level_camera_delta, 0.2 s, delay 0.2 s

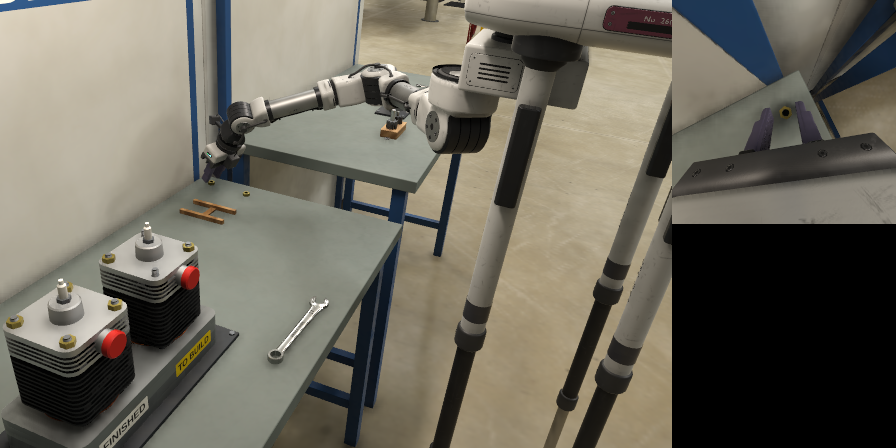R -294 666 1454, -41 87 29, 58 0 81, 32. Base. Camera 695, 4 48 88, 100 -8 0

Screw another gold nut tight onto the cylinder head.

R499511501501499500500
